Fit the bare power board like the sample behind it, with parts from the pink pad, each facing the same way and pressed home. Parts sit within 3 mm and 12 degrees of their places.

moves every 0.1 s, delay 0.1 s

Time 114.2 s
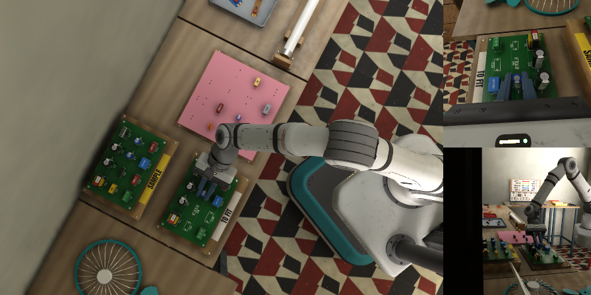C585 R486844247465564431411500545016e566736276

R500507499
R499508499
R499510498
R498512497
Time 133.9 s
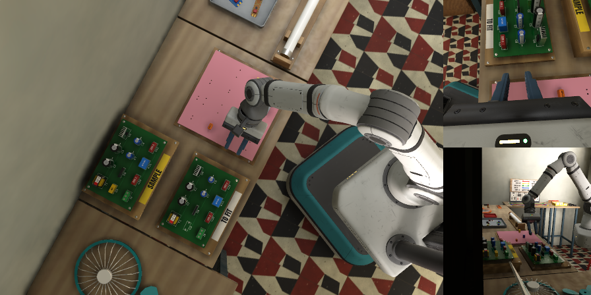C585 R509839284471578444411499545028e582725288

R519503553506500497500
R520502553506500497500
R520502553505500497500
R519502553505500497500
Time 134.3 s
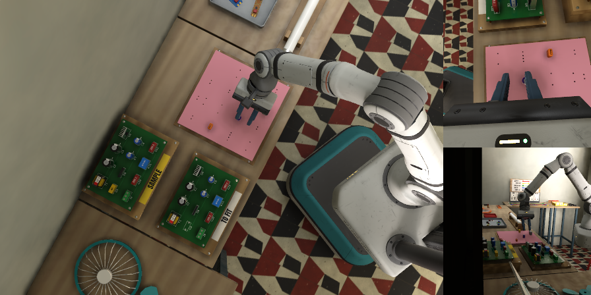C585 R516840306474583450411499545028e585726297

R519502553504500497500
R519503551504500498500
R515507541503500498500
R511510529
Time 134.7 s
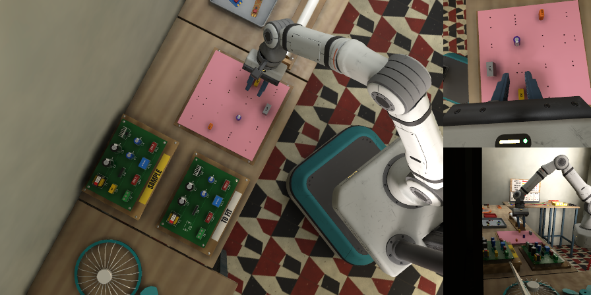C585 R523842328477586455411499545028e588729306

R505508515
R502503506501500500500
hold
hold
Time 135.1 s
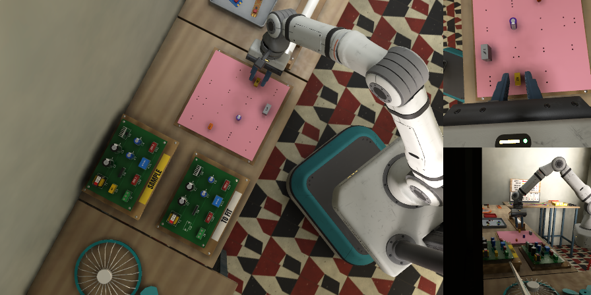C585 R525844334478587456410500545028e588732311

hold
hold
R500507499
R500515500
R500518500
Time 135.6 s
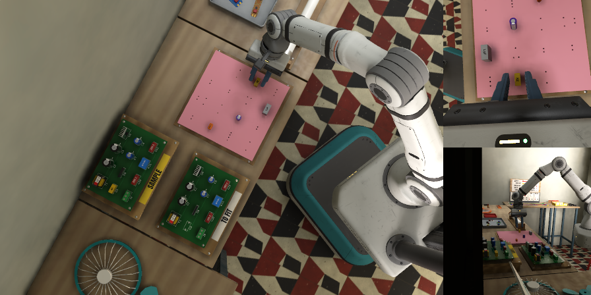C585 R525844333478587456410500545028e588732311

R499515500
R500508500
R500503500
hold
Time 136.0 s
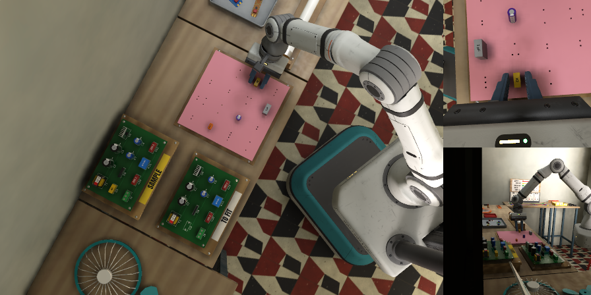C585 R525851333478587456410500545028e586735313

R500500499500500500472
hold
hold
hold
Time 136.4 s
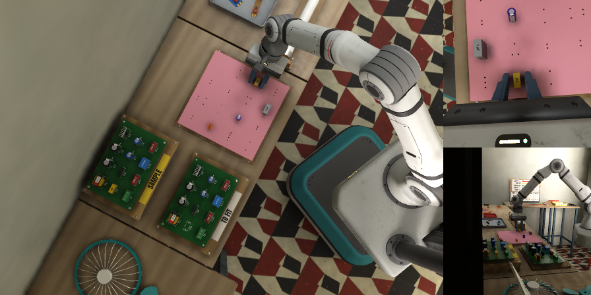C585 R525851333478587456410500545023e586735313

hold
hold
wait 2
R500494500
R499487498
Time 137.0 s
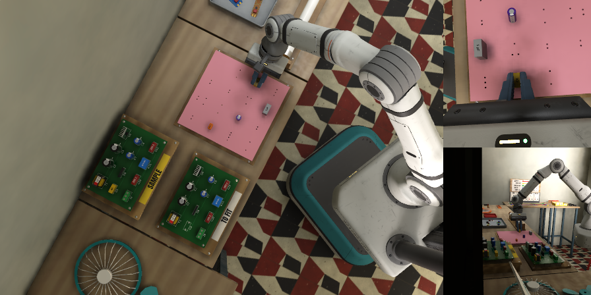C585 R525851333478587456410500545011e586735313

R494481488
R488480474
R481484461
R477490452
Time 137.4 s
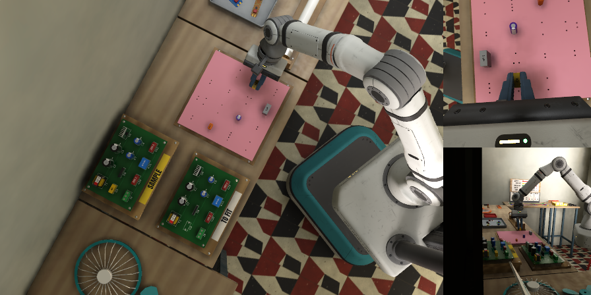C585 R523845329478587456411500545011e587731308

R475494449
R475495448
R475494449
R475494449
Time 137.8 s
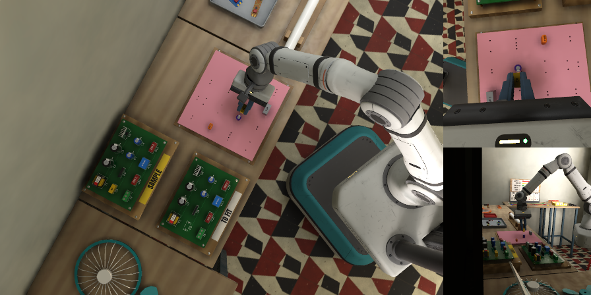C585 R513842308478587456410500545011e584727297

R475494449
R475494449
R475494449
R475494449
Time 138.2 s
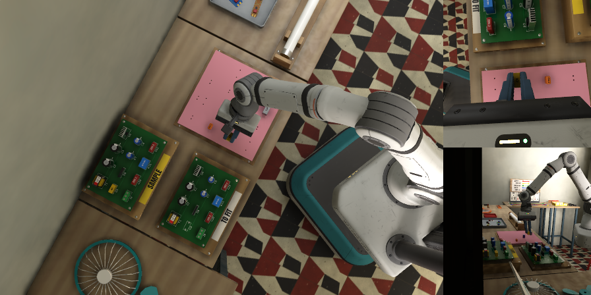C585 R504839287478587456410500545011e580725286

R475494449
R475494449
R475495450
R475494450
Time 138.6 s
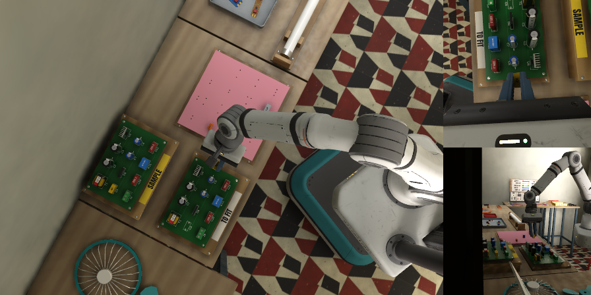C585 R494837266478587456410500545011e576726276

R475494449
R475494449
R475495449
R476497450
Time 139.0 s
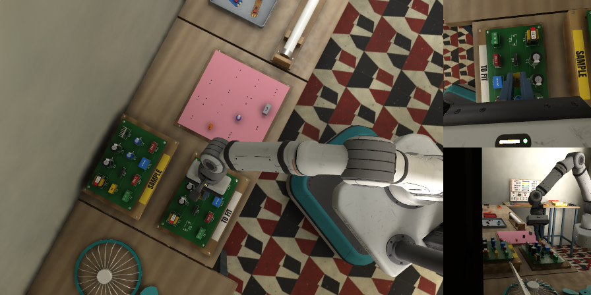C585 R484835245478587456410500545011e572729266

R478508456
R482519464
R489527478
R495527490
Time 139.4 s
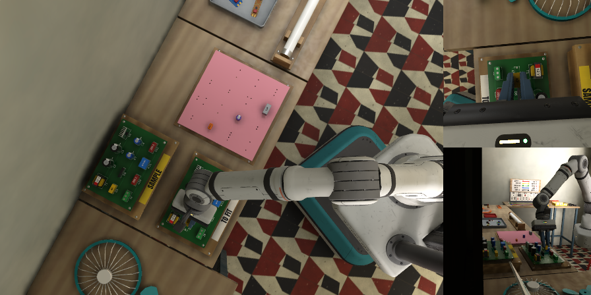C585 R476838226478587456410500544011e566735257

R499519498
R500509500
hold
R501500501501500500500
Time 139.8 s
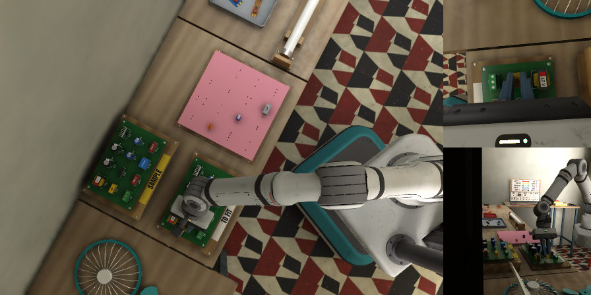C585 R474846224478587456410500545011e562739255

hold
R500500500
hold
R500501499
R501504499
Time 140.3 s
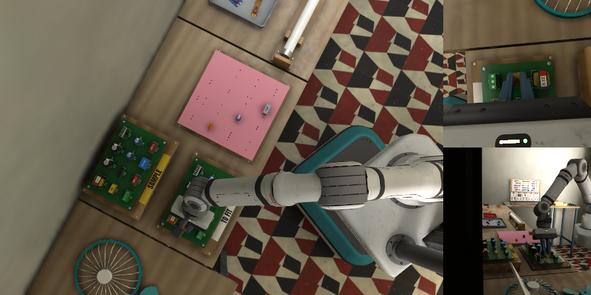C585 R474846224478587456411500545011e562739255

R501506500
R500506500
R500509500
R499513499
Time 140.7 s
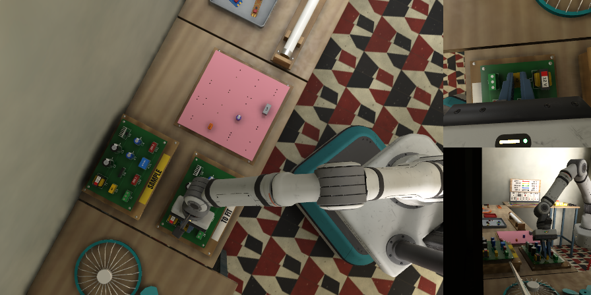C585 R475847224478587456410500545011e561740255

R499515498
R498517497
R498518497
R499515498
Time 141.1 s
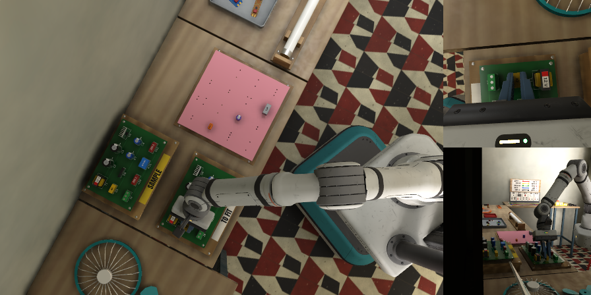C585 R475849223477587456410499545011e561741255

R499510499
R500505500
R500501501
R500498501
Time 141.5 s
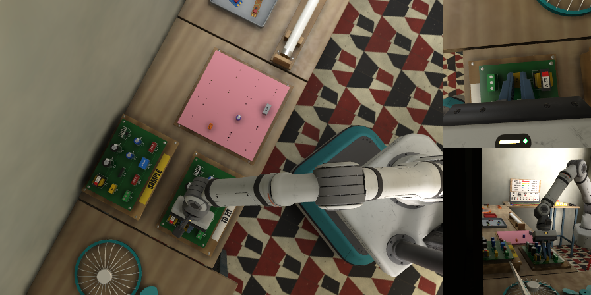C585 R474849223478587456410500545011e561741255

hold
R500497501
hold
hold
R500498501500500500510
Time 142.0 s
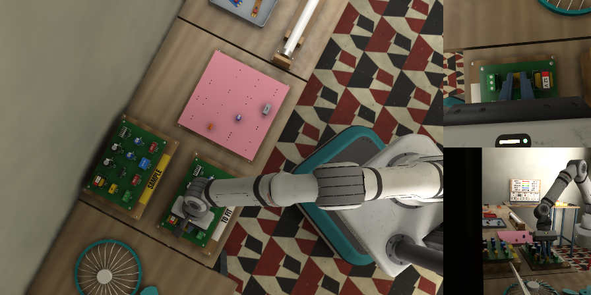C585 R474849223478587456410500545011e561740255

R500499501
hold
hold
R501501500
